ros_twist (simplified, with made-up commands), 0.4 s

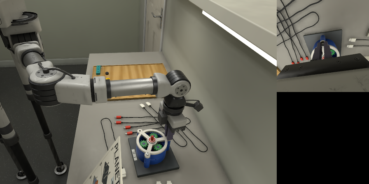R 766 -327 92, 0 0 -100, 19 -98 0, 9. Base. Camera 586 -802 641, 11 80 -59, 99 -12 2

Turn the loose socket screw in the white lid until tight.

twist: {linear: {x: 0.000, y: 0.000, z: 0.000}, angular: {x: 0.00, y: -0.03, z: -2.07}}
gripper: {position: 0.000}
cmd_vel: {linear: {x: 0.000, y: 0.000}, angular: {z: 0.000}}
